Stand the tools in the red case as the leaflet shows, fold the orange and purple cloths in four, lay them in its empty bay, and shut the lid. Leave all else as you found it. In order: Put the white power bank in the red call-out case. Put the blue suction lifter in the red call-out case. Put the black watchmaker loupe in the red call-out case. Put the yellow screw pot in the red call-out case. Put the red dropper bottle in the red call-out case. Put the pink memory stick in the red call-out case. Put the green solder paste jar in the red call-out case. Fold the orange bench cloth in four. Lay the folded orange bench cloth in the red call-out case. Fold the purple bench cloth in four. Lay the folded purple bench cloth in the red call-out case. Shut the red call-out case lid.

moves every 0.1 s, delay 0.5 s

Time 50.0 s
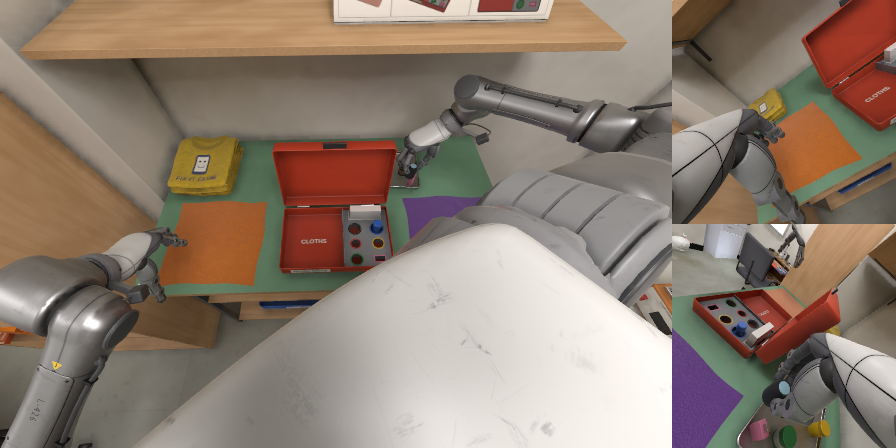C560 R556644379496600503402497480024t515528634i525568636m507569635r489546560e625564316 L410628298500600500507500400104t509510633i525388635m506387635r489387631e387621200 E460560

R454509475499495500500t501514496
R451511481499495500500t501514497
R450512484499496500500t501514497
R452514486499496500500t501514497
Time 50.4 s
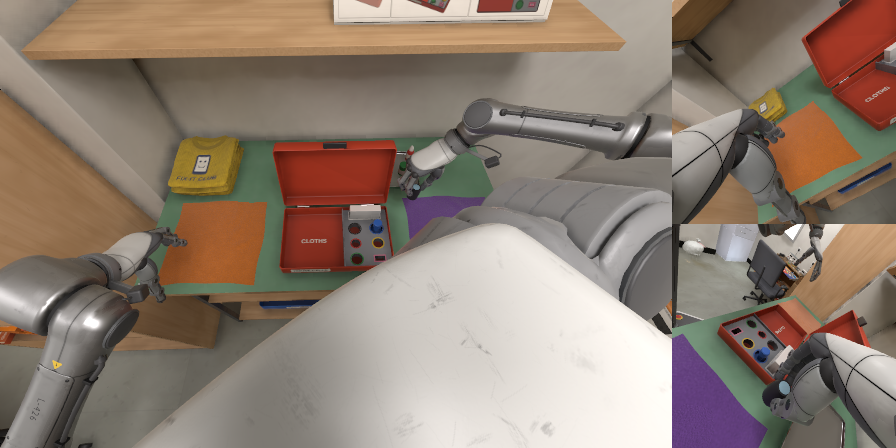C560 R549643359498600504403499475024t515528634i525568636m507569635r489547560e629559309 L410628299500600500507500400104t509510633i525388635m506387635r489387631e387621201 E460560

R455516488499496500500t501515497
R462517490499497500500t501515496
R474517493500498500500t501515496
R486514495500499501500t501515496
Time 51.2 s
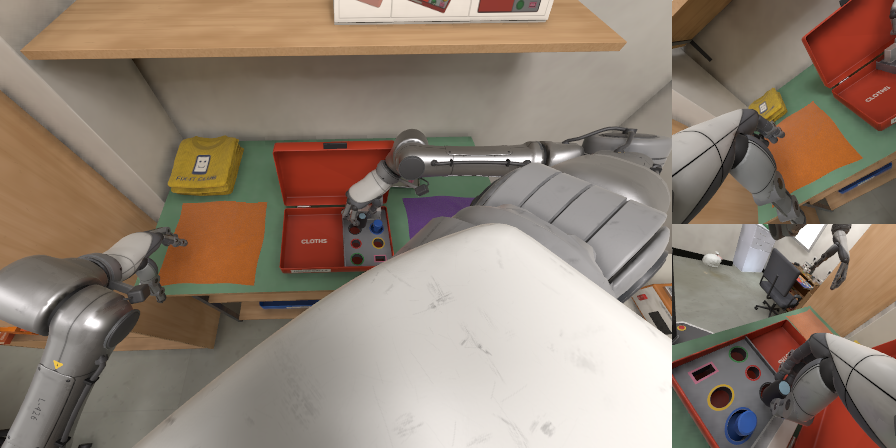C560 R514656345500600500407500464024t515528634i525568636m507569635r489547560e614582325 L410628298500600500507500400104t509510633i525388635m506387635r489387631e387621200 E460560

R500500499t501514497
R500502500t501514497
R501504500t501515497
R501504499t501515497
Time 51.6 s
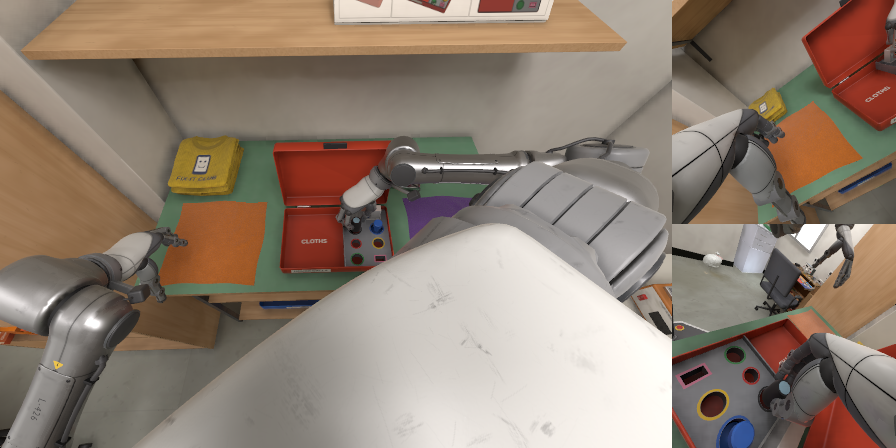C560 R512658345499600500407499463024t515528634i525568636m507569635r489547560e612585325 L410628298500600500507500400104t509510633i525388635m506387635r489387631e387621201 E460560

R500505499t501515497
R500505499t501515496
R500504499t501515496
R500504498t501515496
R499505498t501514496
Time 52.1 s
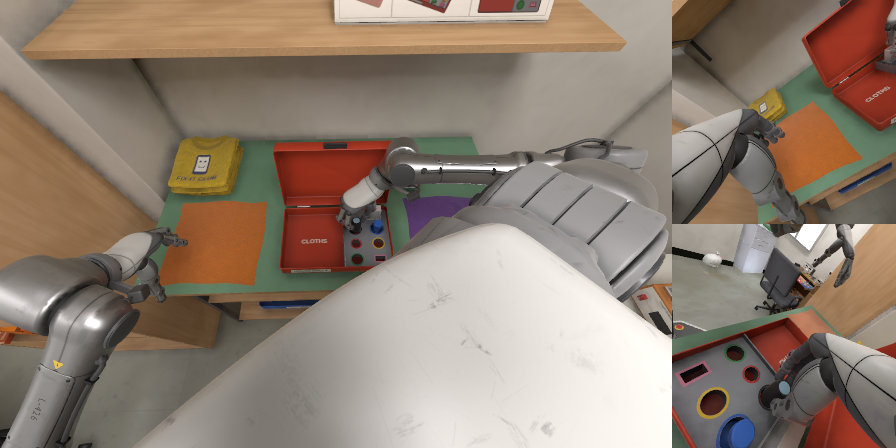C560 R512660345499600500407499463024t515528634i525568636m507569635r489547560e612586324 L410628298500600500507500400104t509510633i525388635m506387635r489387631e387621201 E460560

R500505499t501514496
R500505499t501514496
R500504499t501514497
Rt501514497
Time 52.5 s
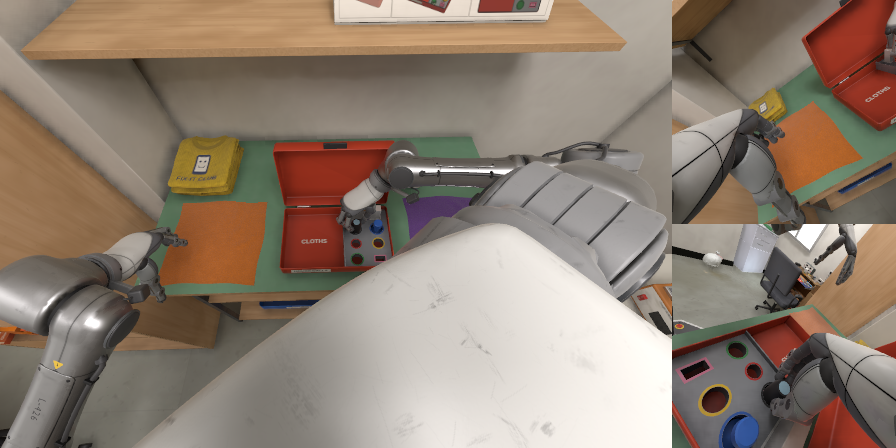C560 R512662345499600500407499463024t515528634i525568636m507569635r489547560e612587324 L410628298500600500507500400104t509510633i525388635m506387635r489387631e387621201 E460560

Rt501514497
Rt501515497
Rt501515497
Rt501509498i499495498m500497499
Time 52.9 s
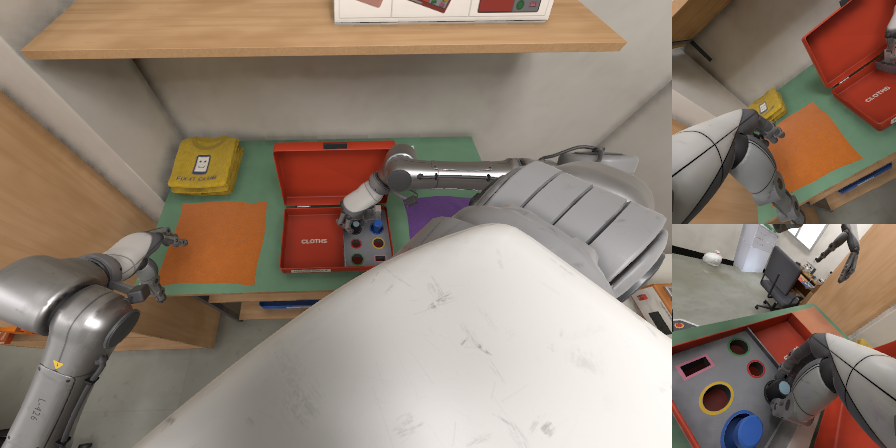C560 R512665345499600500407499463024t515528634i525568636m507569635r489547560e611589324 L410628298500600500507500400104t509510633i525388635m506387635r489387631e387621201 E460560

R500499498t500501500i500499500m500499500
R500498498t500499500i500501500m500501500
R500498499
R500496499t500499500i500501500m500501500
R501490499i500501500m500501500
R506484500t499496500i500504500m500504500e506490500
R516479501t499493500i500510500m500509500r500498504
R528478503500501501500t499491500i500513500m500512500r500499505
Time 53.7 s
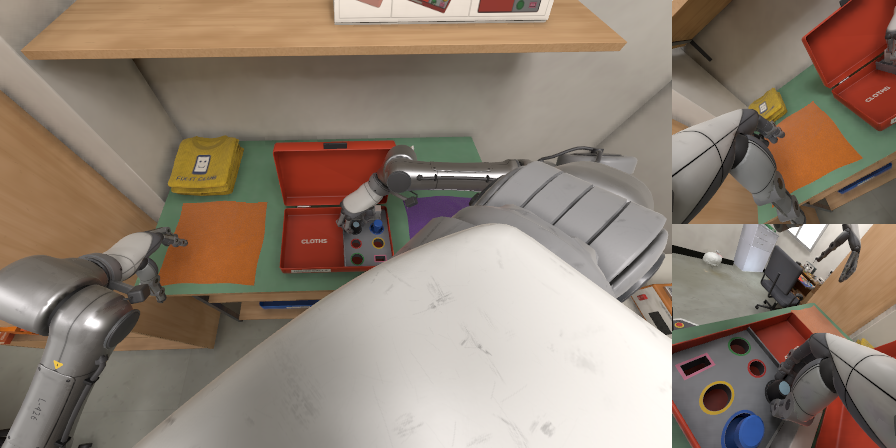C560 R512665345499600500407499463027t515526634i526570636m507570635r489547560e611589324 L410628298500600500507500400104t509510633i525388635m506387635r489387631e387621201 E460560

R540481506500502502500t499493500m500510500r500499506
R549486508500502503500t500497500r500499506
R553490509500502503500r500499505e520464481
R552492512500502502500r500498504
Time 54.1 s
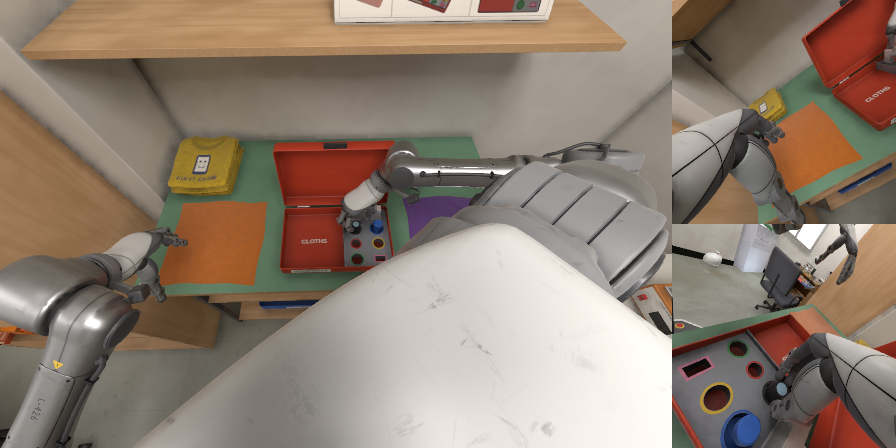C560 R514660346499600500407499463032t514524634i526572636m507573635r489547560e615583323 L411628298500600500507500400104t509510633i525388635m506387635r489387631e387621201 E460560

R550494519500502501500r500499502
R544495528500502501500
R535497538500502500500
R524498546
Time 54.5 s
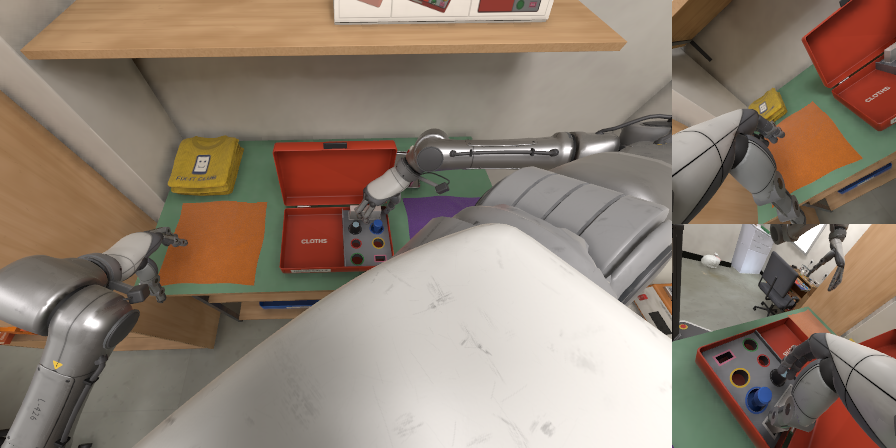C560 R532653349495600501406496466051t513516634i526584636m507584635r489545568e625564317 L410628298500600500507500400104t509510633i525388635m506387635r489387631e387621201 E460560

R512498551500501498500
R503499552501502498500
R497499552501502497500e476513534
R493498552501503497500e472514537
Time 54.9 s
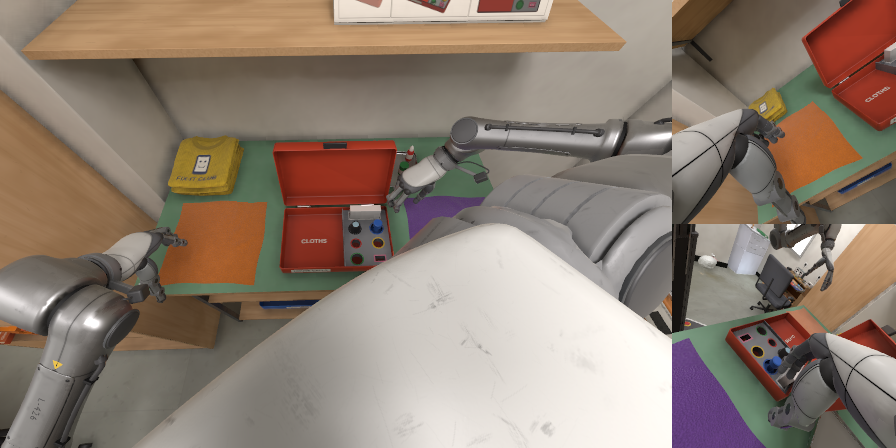C560 R552650360492600501405493469052t513517634i526584636m507585635r489543571e628562312 L410628298500600500507500400104t509510633i525388635m506387635r489387631e387621201 E460560

R488497552501505498500e470516535
R484498550501507498500
R480497548500509497500
R477496546500510497500
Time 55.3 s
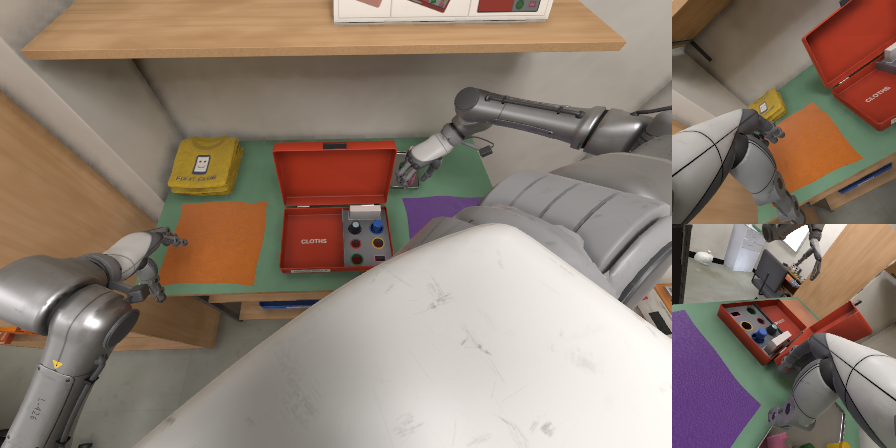C560 R557650382494600501405494471052t513517634i526584636m507585635r489543571e619568324 L410628298500600500507500400104t509510633i525388635m506387635r489387631e387621200 E460560

R475498542500511498500
R476501535500511498500
R482506524501508499500
R489508514501505499500
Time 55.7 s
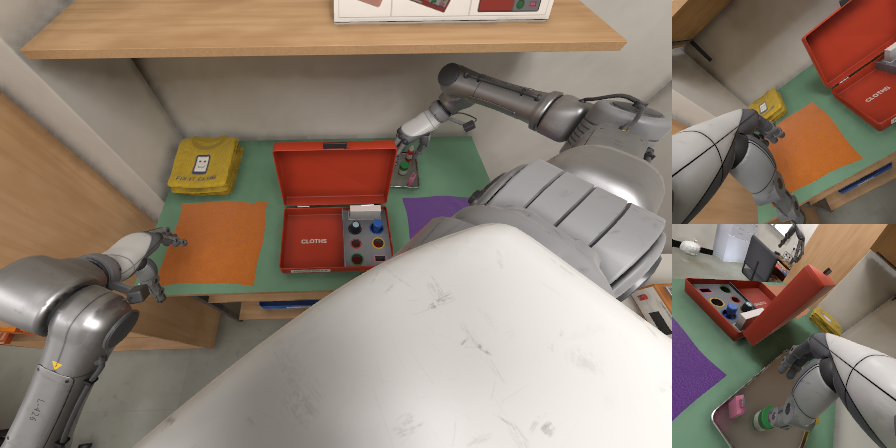C560 R551649405497600501402497478052t513517634i526584636m507585635r489543571e606575338 L410628298500600500507500400104t509510633i525388635m506387635r489387631e387621200 E460560

R495505505
hold
hold
hold
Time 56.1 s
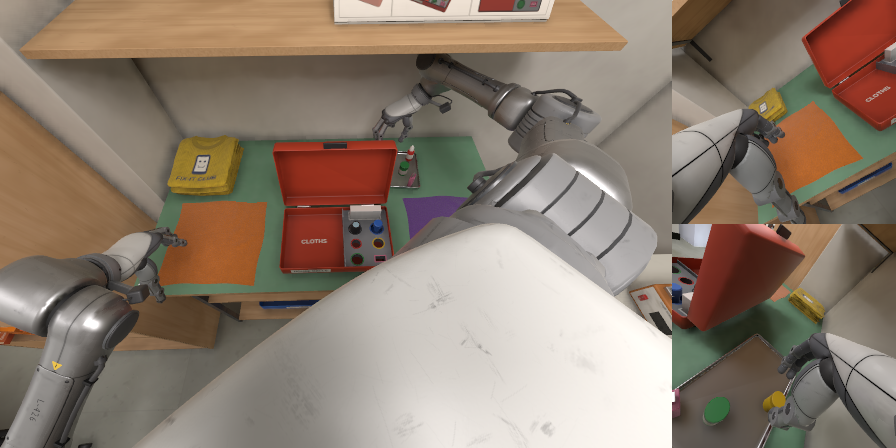C560 R542650422500600499400500493052t513517634i526584636m507585635r489543571e592580347 L410628298500600500507500400104t509510633i525388635m506387635r489387631e387621200 E460560

hold
R500506498t500502500i500498500m500499500
R500514498500501501500t501505500i500495500m500496500
R500517498t501505500i500494500m500495500
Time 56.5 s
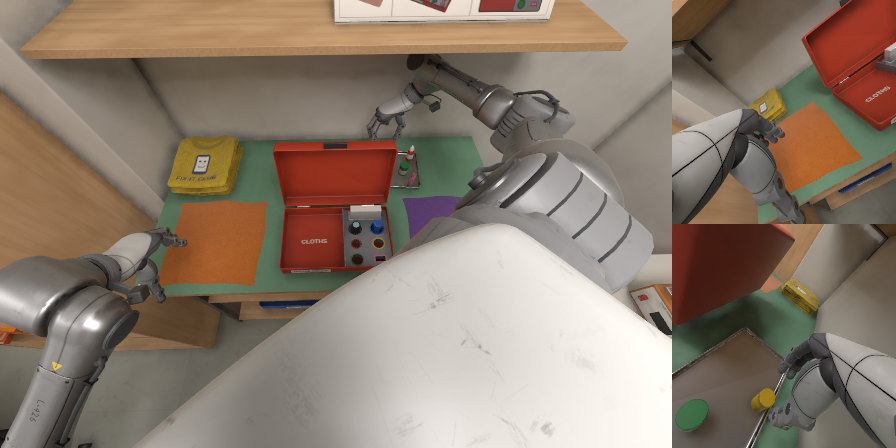C560 R540652425501600500400501496052t513517634i526584636m507585635r489543571e590581349 L411628298500600500507500400104t509510633i525388635m506387635r489387631e387621200 E460560

R500516499t501505500i500494500m500495500
R499515498501500500500t501505500i500493500m500495500
R500513498t501504500i500493500m500495500
R500507498t501504500i500493500m500495500
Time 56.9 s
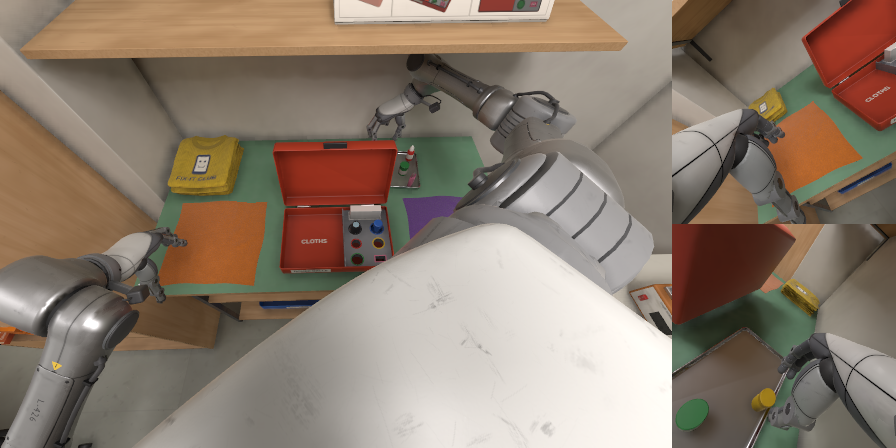C560 R540654425501600500400501497050t513517634i526583636m507584635r489543571e589583348 L410628298500600500507500400104t509510633i525388635m506387635r489387631e387621200 E460560

Rt501504500i500493500m500495500
Rt501505500i500493499m500495500
Rt501505500i500493499m500495500
Rt500500499i500499499m500495500
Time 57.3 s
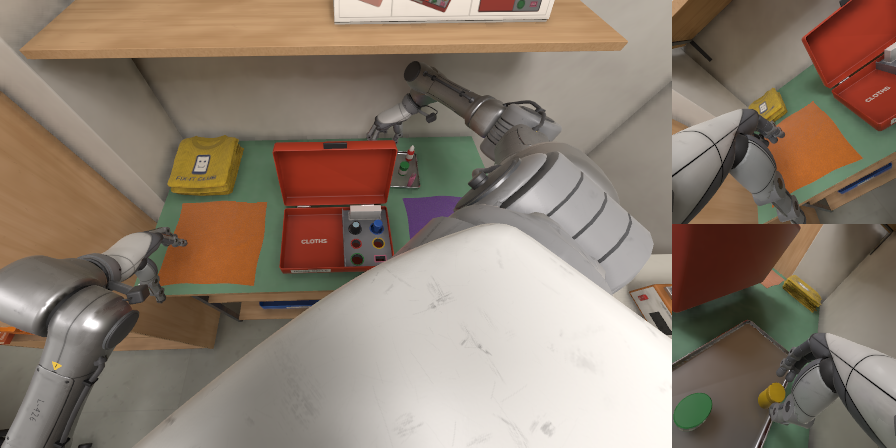C560 R540662425500600500400500497036t514524634i526575636m507577635r489543571e586587348 L410628298500600500507500400104t509510633i525388635m506387635r489387631e387621200 E460560

Rm500495500
Rm500495500
Rt500502500i499499500m500500499
Rt501508499i499497499m500499499r500500499
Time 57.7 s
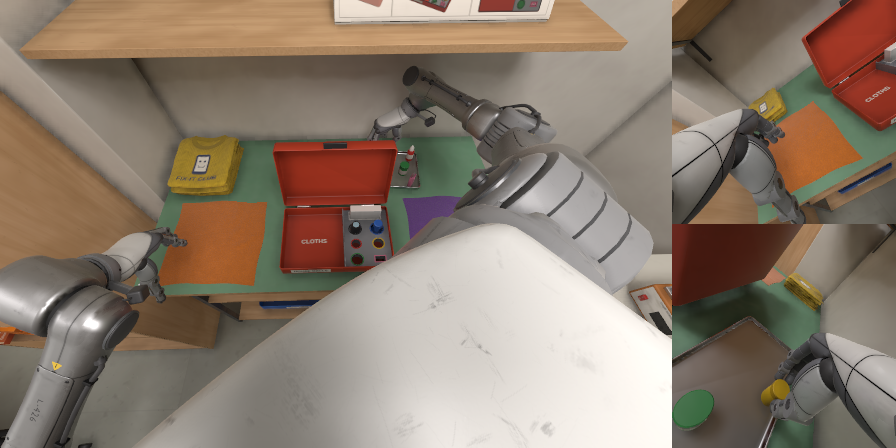C560 R540663425500600500400500497026t515527635i526568636m507571635r489543571e586587348 L410628298500600500507500400104t509510633i525388635m506387635r489387631e387621200 E460560

Rt501514498i499494499m500497498r500500497
Rt501513497i499493498m500495498
R500498498t501512497m500494498r500500497
Rt501512497i499492498m500493498r500500497
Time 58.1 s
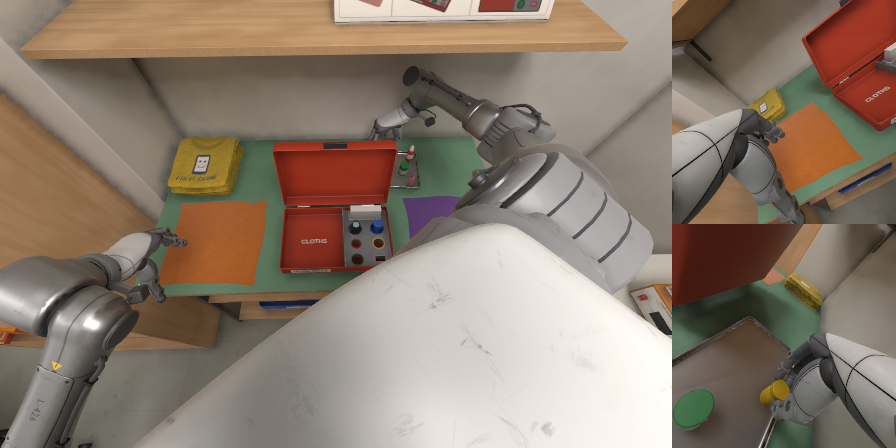C560 R540663425500600500400500497025t514525634i526568635m507566636r489543571e586587348 L410628298500600500507500400104t509510633i525388635m506387635r489387631e387621200 E460560

Rt501513497r500500497
Rt501513497r500500497
Rt501514497r500501497
R500494498t501514497r500501497
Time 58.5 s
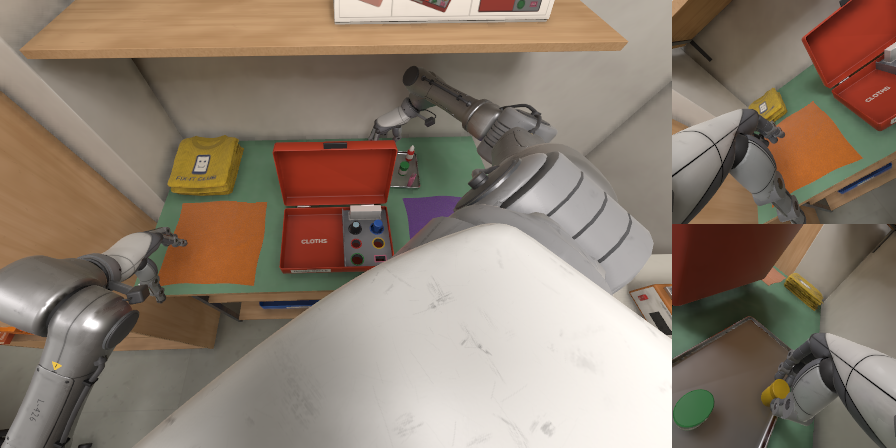C560 R540663425500600500400500497023t515528634i526568636m507567635r489543568e586587348 L410628298500600500507500400104t509510633i525388635m506387635r489387631e387621200 E460560

R500485498t501514496i498492497r500501497e505491501
R501473495t501515496r500501498e512484500
R504462491500498500500t501515496
R509463481500496501500t501515497r499502499
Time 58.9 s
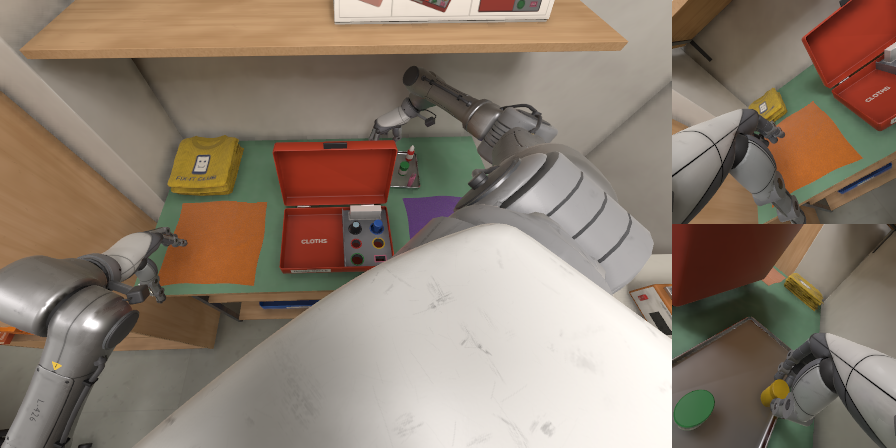C560 R540663425500600500400500497023t515528634i526567636m507567635r489544564e586587348 L410628298500600500507500400104t509510633i525388635m506387635r489387631e387621200 E460560

R515475467499493500500t501515497
R520489457499490500500t501515497
R521500453499487501500t501515497
R520504451499486501500t501515496e526488478
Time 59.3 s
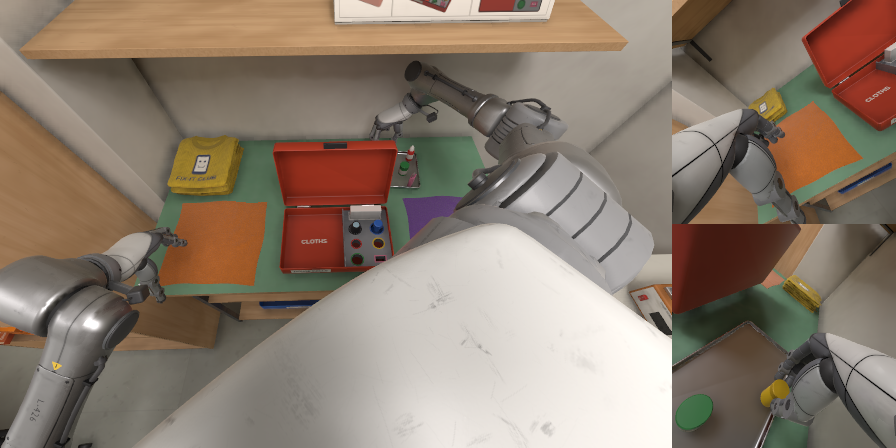C560 R540655423500600500400500497023t515528634i526567635m507566635r489545561e592581347 L411628298500600500507500400104t509510633i525388635m506387635r489387631e387621200 E460560

R518502449499486501500t501515496e525484479
R516498448499486501500t501515496
R515495447500485502500t501514496
R512495447500484502500t501514496
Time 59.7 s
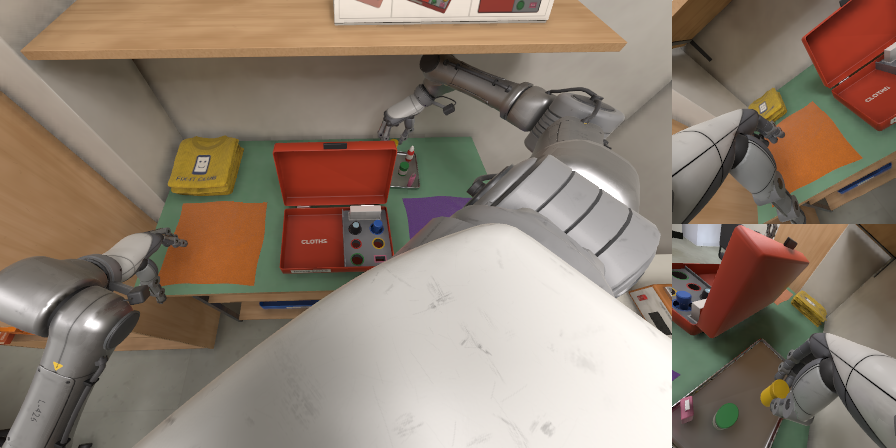C560 R547647409500600501401500485023t515528634i526567635m507566635r488547560e606574338 L410629298500600500507500400104t509510633i525388635m506387635r489387631e387621200 E460560

R507496447499484501500t501515497
R498497447499485501500t501515497i499492498
R488499449499485500500t501515497e507488492
R480502451499486500500t501515496
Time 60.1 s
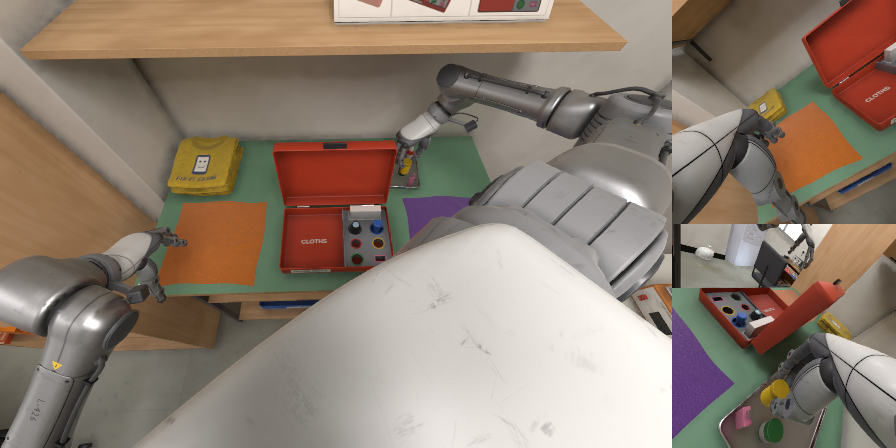C560 R554647388499600500407499464022t515528634i526567635m507566635r488547560e618565327 L410628298500600500507500400104t509510633i525388635m506387635r489387631e387621200 E460560

R472504455499488500500t501514496
R467506458500489499500t501514496
R464507462500490499500t501514496m499493497
R464509464500491500500t501514496
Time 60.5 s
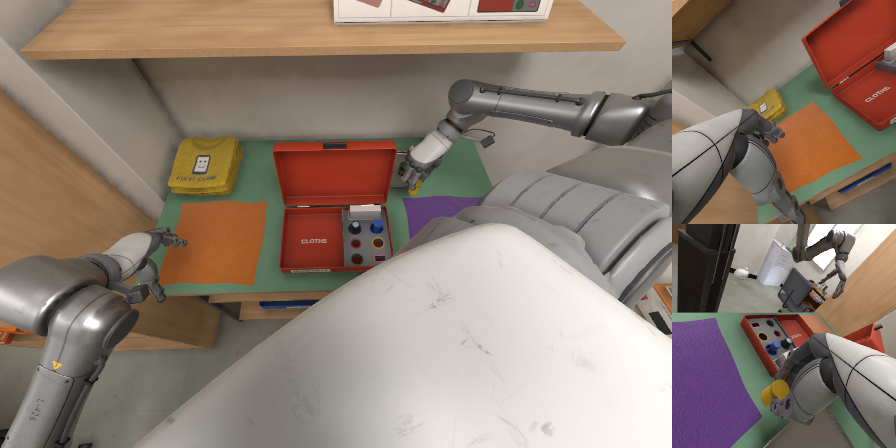C560 R555646366497600500417498444023t515528634i526567635m507566635r488547560e623559321 L410628298500600500507500400104t509510633i525388635m506387635r489387631e387621200 E460560

R466511468500492500500t501514496
R472513474500494500500t501514497
R482514482500496500500t501514497
R491511490t501514497m500494498
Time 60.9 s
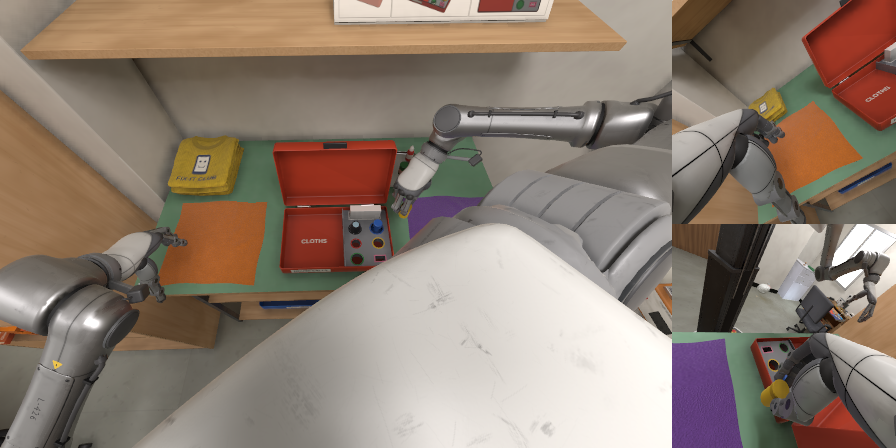C560 R543648347499600500429499430022t515528634i526567636m507567635r488547560e622562323 L410628298500600500507500400104t509510633i525388635m506387635r489387631e387621201 E460560

R496505495t501515497
Rt501515497
Rt501515496
Rt501514496
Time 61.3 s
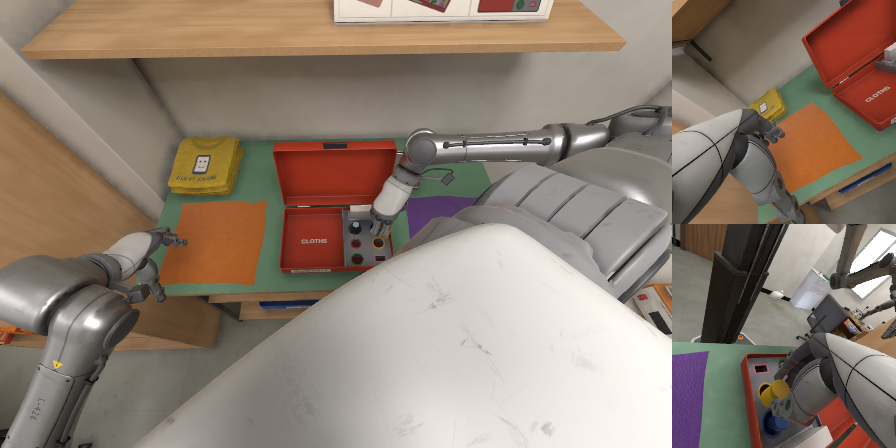C560 R530654335500600500437500422022t515528634i526567636m507566635r488547560e617574325 L410628298500600500507500400104t509510633i525388635m506387635r489387631e387621201 E460560

Rt501514496
Rt501514496
R501499499t501514497
Rt501514497
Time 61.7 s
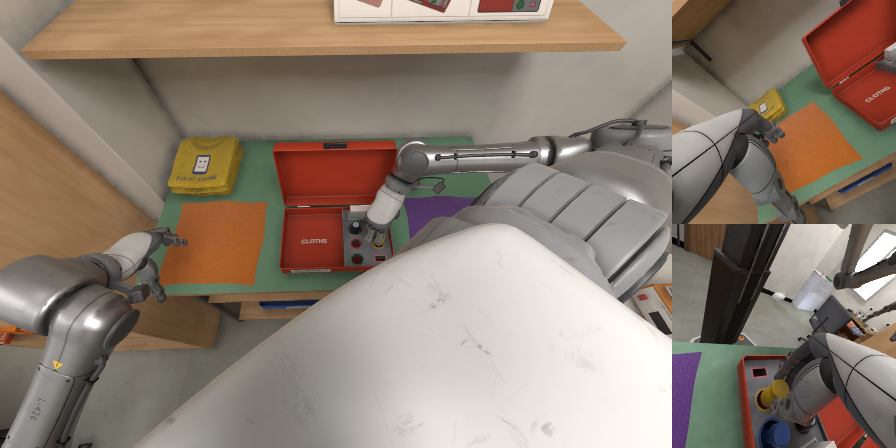C560 R528656333500600499438499422022t515528634i526567636m507566635r488547560e616576325 L410628298500600500507500400104t509510633i525388635m506387635r489387631e387621201 E460560

Rt500514497
R500499499t501514496
Rt501514496
R500500499t501514496
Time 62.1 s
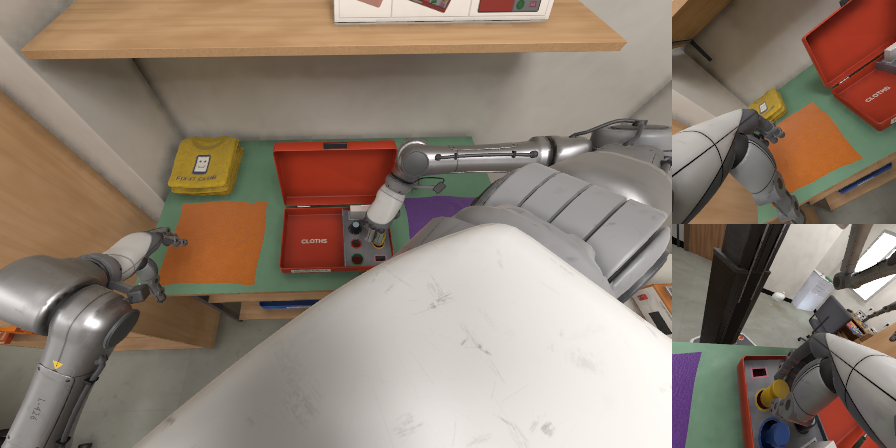C560 R528656333500600499438499422022t515528634i526567636m507566635r488547560e617575325 L410628298500600500507500400104t509510633i525388635m506387635r489387631e387621201 E460560

R500502499501500501500t500514497
R501504498501500502500t500514497
R501504498t500514497
R500504499t500514497
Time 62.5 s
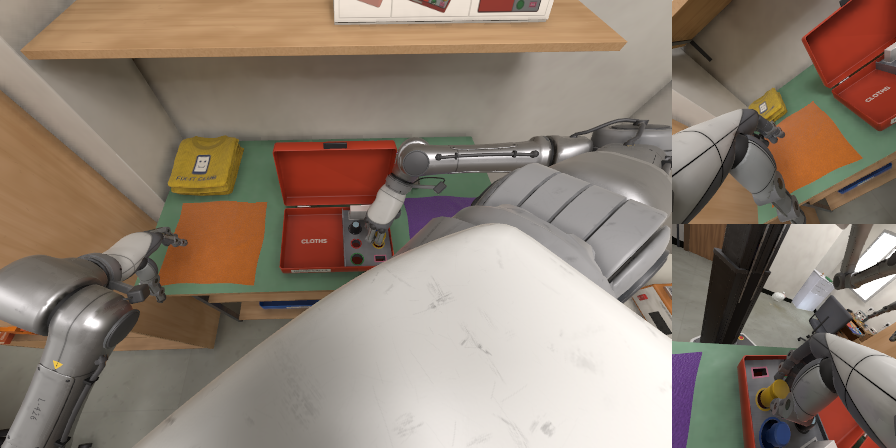C560 R528656333500600499438499422022t515528634i526567636m507566635r488547560e617575325 L410628298500600500507500400104t509510633i525388635m506387635r489387631e387621201 E460560

R500504499t500514497
R500505498t500514497
R500505498t500514496
R500504499t500514496
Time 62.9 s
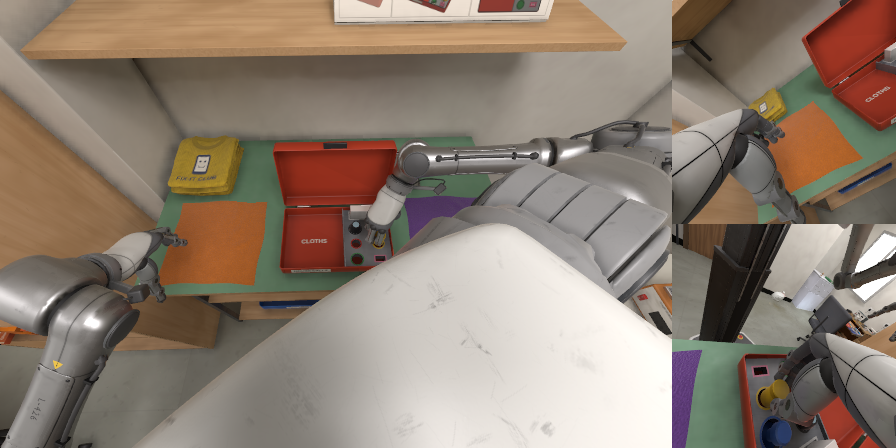C560 R528658333498600500438499422023t515528634i526567636m507566635r488547560e617576324 L410628298500600500507500400104t509510633i525388635m506387635r489387631e387621201 E460560

R500504499t500514496
R500505499t500514497
R500505498t500514497
R500502498t500514497
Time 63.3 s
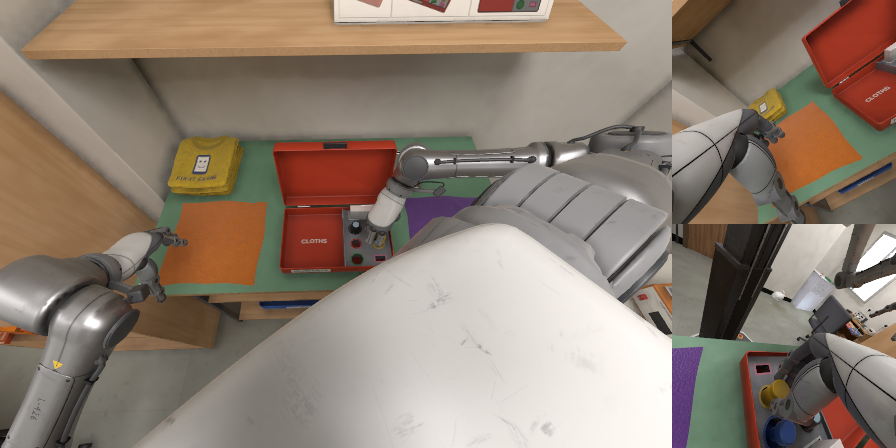C560 R528660333498600500438499422023t515528634i526567636m507566635r488547560e617578324 L410628298500600500507500400104t509510633i525388635m506387635r489387631e387621201 E460560

Rt500514497
Rt500514496i498492497
Rt500514496
Rt500511498i499494498m500495498
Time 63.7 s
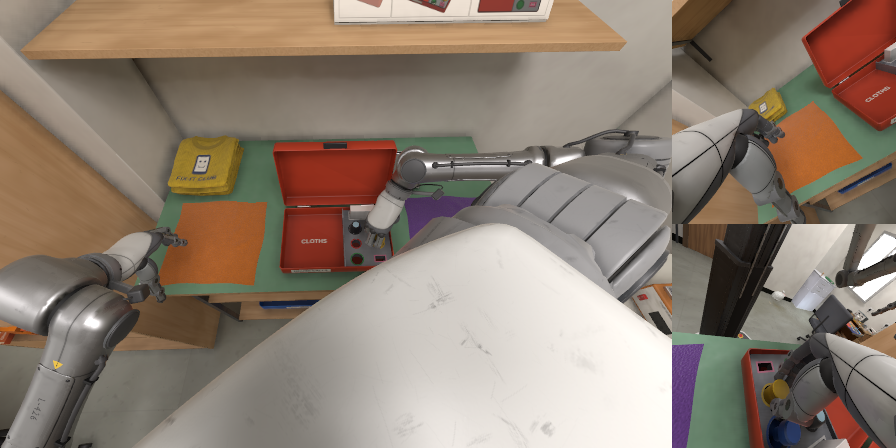C560 R528663333498600500438499422023t515528634i526567636m507566635r488547560e616580323 L410628298500600500507500400104t509510633i525388635m506387635r489387631e387621201 E460560

Rt500504500i500498500m500499500
R500498499t500499500i501500500m500501500
Ri500501500
R500497499i500501500m500501500
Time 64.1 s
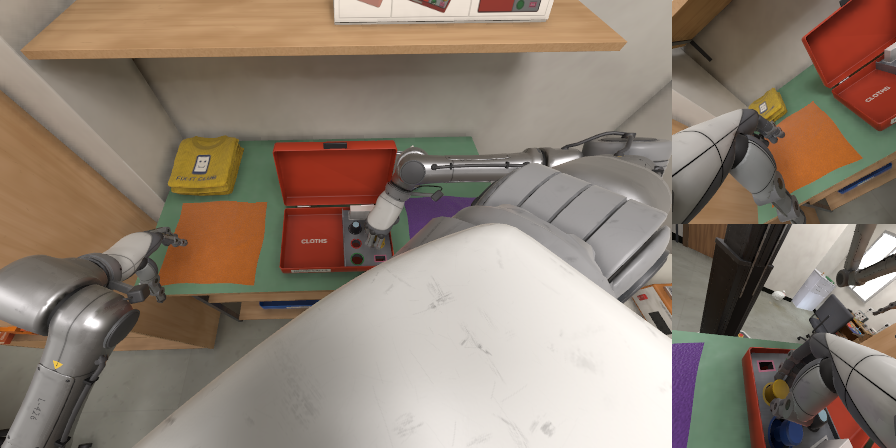C560 R528663333498600500438499422023t515528634i526567635m507566635r488547560e616580323 L410628298500600500507500400104t509510633i525388635m506387635r489387631e387621201 E460560

R501492499t500499500i500501500m500501500
R503487501t500497500i500503500m500503500
R509482509500502501500t499494500i500508500m500509500r500499503
R516478517499503501500t499492500i499512500m500512500r501497506
